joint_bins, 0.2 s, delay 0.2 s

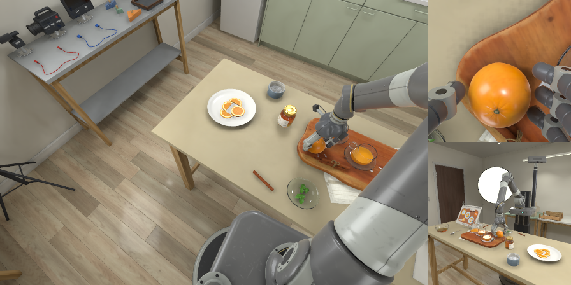R joints 14 40 18 105 -30 45 41, 597 2 70, 0 0 -100, 79 -61 0, 83, tips 0 -53 176, 30 46 178, 0 53 178, -30 48 178. Torso joints 894. Base. Head 28 60. Camera -1 188 827, 45 24 -86, 47 -88 0

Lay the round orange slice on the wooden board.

129 125 129 129 129 130 127 149 128 128 128 128 128 128 128 128 128 128 128 128 128 128 128 128 128 128
